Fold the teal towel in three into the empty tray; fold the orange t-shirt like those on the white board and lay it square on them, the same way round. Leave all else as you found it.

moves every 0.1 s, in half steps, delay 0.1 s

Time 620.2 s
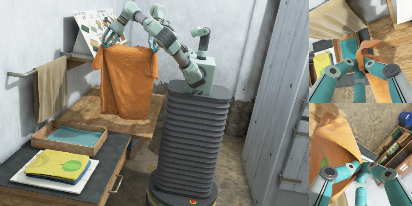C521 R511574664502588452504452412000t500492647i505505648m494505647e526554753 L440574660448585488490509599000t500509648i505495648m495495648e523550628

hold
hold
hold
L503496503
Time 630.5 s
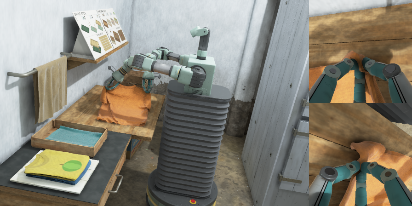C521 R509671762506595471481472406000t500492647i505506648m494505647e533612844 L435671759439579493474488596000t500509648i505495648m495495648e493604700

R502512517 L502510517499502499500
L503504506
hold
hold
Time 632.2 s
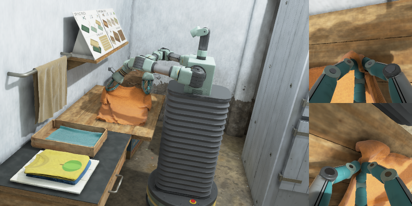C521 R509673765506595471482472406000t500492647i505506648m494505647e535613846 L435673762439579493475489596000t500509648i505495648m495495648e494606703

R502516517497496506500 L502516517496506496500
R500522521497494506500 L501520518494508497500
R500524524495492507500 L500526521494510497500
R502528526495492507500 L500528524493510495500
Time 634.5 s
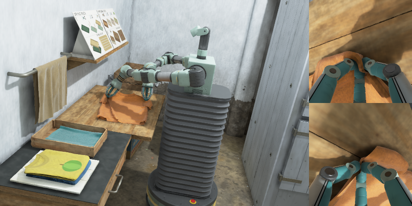C521 R508691778501593463503463407000t500492647i504506648m494505647e549621855 L434691775448585494494504600000t500509648i505495648m495495648e507629722

Rt500503494i494494491m507494491 L503496497504504499500t500496494i494506491m507506491e493496498
Rt500484499i515506498m487506498 L506496497506504500500t500515498i514494498m485493498e484496485
R501496499t500480500i520509500m481510500 L503496494t500520500i520490500m480490500
R501496501t500479502i522511502m479512502 L503496497506502500500t500521501i521489502m477488501
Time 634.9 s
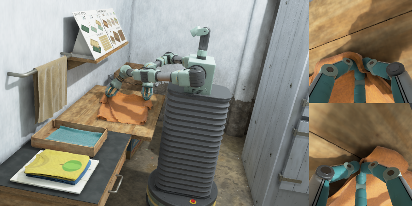C521 R508691778502593463503463407011t500484645i510507644m490506644e549622855 L434691775448585496496502600010t500516645i510494645m490494645e505628720

Rt500491501i512506502m488506502 L504496499506504500500t500509501i511494501m488494501
R503498503t500499500i504502500m496502500 L504496499506504500500t500501500m496498500e492496488
R501498501t500502500 L506496500506504500500
R500498503m501500500 L503496500506502500500t500497499i496502499m504502499
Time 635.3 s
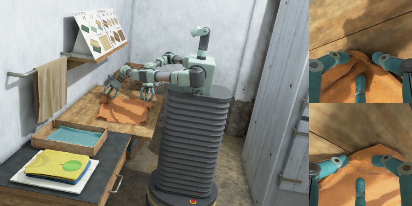C521 R508691779501593463503463407044t500470647i525515647m474515646e549621855 L434691776448585500498499600043t500530647i525485646m474485647e503628717

R500496506501500501500 L503496503507504499500t500494498i492505497m508505497
R501496510 L504496507508504500500i492505497m508505497e499496499
R502494517503500500500 L504494513508506500500i496503499m504502499
R502494520503500500500 L504490516510506502500t500504501i506496502m495497502
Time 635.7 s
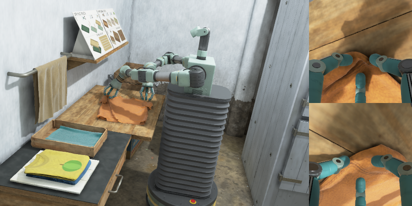C521 R508691780501593463503463407042t500471647i525514646m475515646e550621855 L434691777448585504500495600030t500525645i519489644m481489644e502627716

R500492521503500500500 L503492519510506499500t500505502i507496503
R501490518504500502500 L504490516510506499500
R501488513506500500500 L504488510508506500500
R501486504508500500500 L504484504507504502500
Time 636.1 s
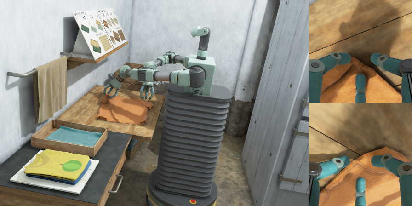C521 R508690784501593465503465407042t500471647i525514646m475515646e552620857 L434690781448585511503489599039t500528646i524486646m477486646e502627716

R501478499511500501500 L503476497506504503500
R502468496513500502500 L502468496506502503500
R504456496514500501500 L503456494
R503446497514500501500 L504446496503502503500
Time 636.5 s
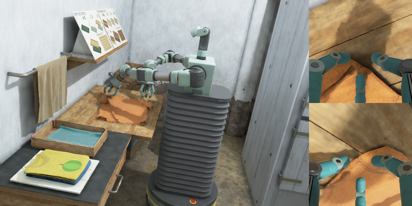C521 R508686785500596471503471404042t500471647i525514646m475515646e550616856 L434686782447583516506485599040t500529647i525486647m476486646e499624711

R503438497513500499500 L504438496503502503500
R502438496513500499500 L503436497503502503500
R502456496 L503454497
R502476496
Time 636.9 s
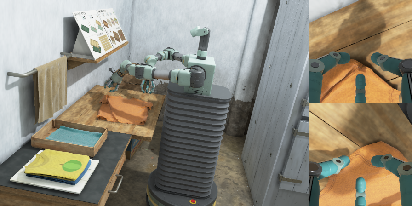C521 R508676785500598479503479402042t500471647i525514646m475515646e547610854 L434676782446582518507484598040t500529647i525486647m476486646e496618708

hold
hold
hold
R500494497503496503500t500496500i504502500m496502500 L503492486503496500500t500503500i503498500m497498501
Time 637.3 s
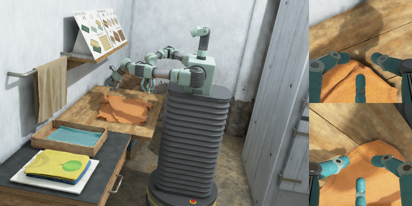C521 R508674785501598480503480402042t500471647i525514646m475515646e547609854 L434674782446582518507484598040t500529647i525486647m476486646e496617708

R497490497504492504500 L505488476506494497500
R496486496505488506500 L506484465509490495500m497498500
R493484495504486507500 L506482459509488492500
R490482495505482509500 L508482455509484492500
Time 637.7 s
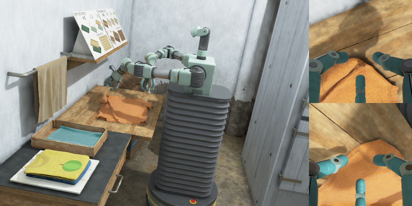C521 R508673785500598481508482402049t500468647i528516646m472516646e546608854 L434673779446582518504481598046t500531647i527484647m473485647e494616704

R486482497507480510500e488476490 L508480452509484492500
R483480496507480510500e485476489 L509480448510482491500
R482480495507478510500 L507478442512480489500e486498443
R478476493507478510500 L507476437513478491500
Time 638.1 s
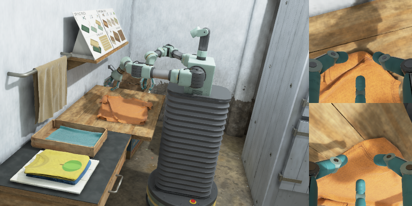C521 R504670785495599485521486403050t500467647i529516646m471517646e544604852 L436670770450584518491475596047t500532647i528484647m472484646e490614692

R476484495508476512500 L509484432513478488500
R472480493509474513500 L507482431513478488500
R469480493509474513500 L507480428515476486500
R465482491509472513500 L506482424516476488500
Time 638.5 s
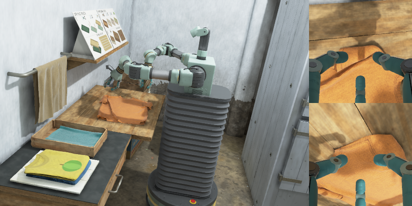C521 R499667784490599489537493407050t500467647i529516646m471517646e541601850 L437667758453586518476468592047t500532647i528484647m472484646e488613679

R462486491508472515500 L505484420515476486500
R458488490508470515500 L505488417515476486500
R455490490509470516500 L504490415515474486500
R454492488511470515500 L504494415513470488500
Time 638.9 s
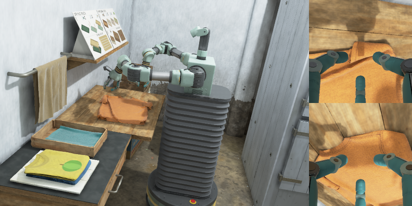C521 R493665783484598491551500414050t500467647i529516646m471517646e539599848 L437665746457588520462462584047t500532647i528484647m472484646e487614668

R454494488512468516500 L501494412513468488500
R450496481515464516500 L503498411510464488500
R446498476515462516500e465484464 L501498409509462489500
R441498468518462516500 L501500412508460488500
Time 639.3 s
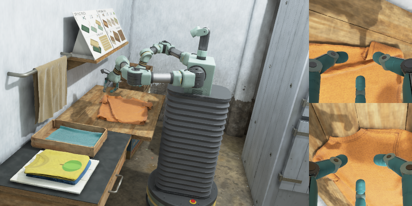C521 R482664781476597495569513429050t500467647i529516646m471517646e532597842 L437664729460590518441459570047t500532647i528484647m472484646e489615651

R438498465516462515500 L500500411506460489500
R434498457516462515500 L501502412506460489500
R431498457515464516500 L500502414508460490500
R430500453515464516500 L501504415508462490500
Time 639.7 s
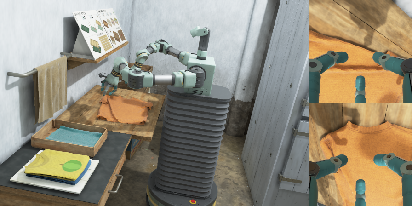C521 R472664775469595497581525447050t500467647i529516646m471517646e527595836 L437665715462592513425461553047t500532647i528484647m472484646e491615644

R431502452514466515500 L499504416508464490500
R433502450515468513500 L499506419505466490500
R434502452514470512500 L498506423505468490500
R436502453512472513500 L500506429506470492500
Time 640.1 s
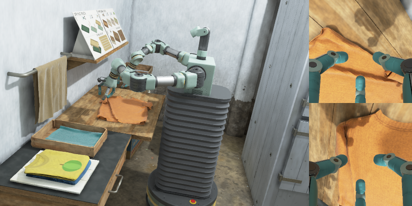C521 R457665766460592499588537471050t500467647i529516646m471517646e517595823 L437666698465593508411465530047t500532647i528484647m472484646e495616632

R438502456511472512500 L500506432505472493500
R442502461509476510500 L500506438505474493500
R448502464509478510500 L498506445503476494500
R455504468508482509500 L499506452503480494500
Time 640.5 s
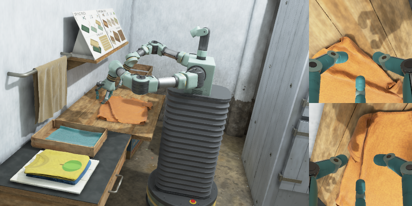C521 R447666758455590498589544487050t500467647i529516646m471517646e513596815 L436668686468595506407468515047t500532647i528484647m472484646e498617627

R462502473505484509500 L500504459502482496500
R477500483503490506500 L501502475
R490498492
hold
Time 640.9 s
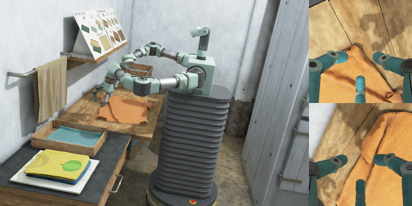C521 R439667753452587497587548498050t500467647i529516646m471517646e510598809 L436669678471596504404471503047t500532647i528484647m472484646e500618623

L503496503500500500500
R504498502500500500500
R503498503t500504500i497498500m503498500 Lt500499500i499501500
R499502501t500505500i496498500m504498500 L503502503i499500500m501501500
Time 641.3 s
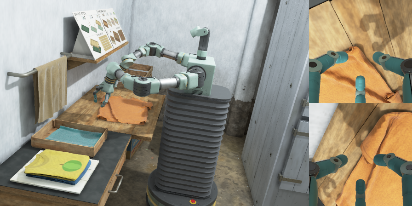C521 R438667753451587497587549498050t500467647i529516646m471517646e510598809 L436669678471596504404471503047t500532647i528484647m472484646e500618623

R491508502500500497500t500505500m504498500 L504508507500498497500
R486514502499500496500t500505500i496498500m504498500 L502516511499498496500
R480520505499502493500t500503500i496498500m504498500 L502520514500498494500
R478524506499502493500i498499500m502499500 L501524516499498493500
